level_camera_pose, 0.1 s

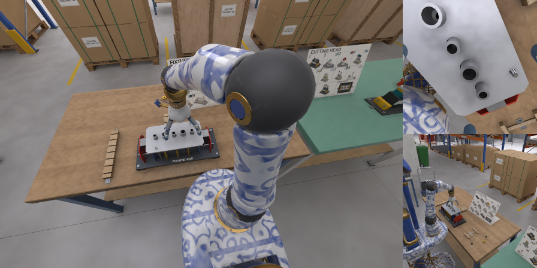R -85 525 382, -1 100 1, 77 0 64, 142, tips 0 -82 147, 70 40 147, -70 40 146. Base. Camera 714, 0 83 55, 100 0 0
R479631345499600501577500564142t500500500i500500500m500500500 B500500500

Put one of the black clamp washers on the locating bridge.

R479631346t500506500i498499500m503499500
